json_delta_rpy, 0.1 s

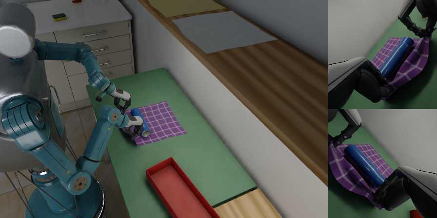R 460 -142 59, 3 0 -100, 99 15 3, 0, tips 15 30 123, 20 43 123, 5 40 122. L 460 43 59, 2 -1 -100, -97 24 -2, 0, tips 15 -28 123, 20 -40 122, 5 -39 121. Base. Camera 274 -910 938, 29 68 -68, 92 -38 1

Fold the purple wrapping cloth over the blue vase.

{"right": {"position": {"x": 5.4, "y": 0.0, "z": 5.1}}, "left": {"position": {"x": 5.5, "y": 0.0, "z": 4.6}}}
